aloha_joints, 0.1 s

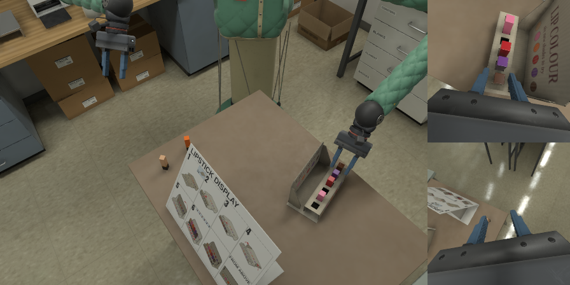R joints 106 70 -87 123 -112 83 63, 736 -382 1254, 63 -11 -77, -18 -98 0, 50. L joints 98 67 -117 109 72 -33 -159, 805 373 918, 53 -31 -79, -51 -86 0, 42. Torso joints 696. Base. Camera 1461 97 1931, -58 -15 -80, -14 99 -8
[1.702, 1.163, -2.043, 1.903, 1.256, -0.578, -2.771, 0.38, 1.852, 1.215, -1.526, 2.145, -1.947, 1.456, 1.107, 0.46, 0.696, 0.000, 0.000, 0.000]

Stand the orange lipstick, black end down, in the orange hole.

[1.706, 1.168, -2.042, 1.908, 1.260, -0.583, -2.775, 0.38, 1.852, 1.215, -1.526, 2.145, -1.947, 1.456, 1.107, 0.46, 0.696, 0.000, 0.000, 0.000]
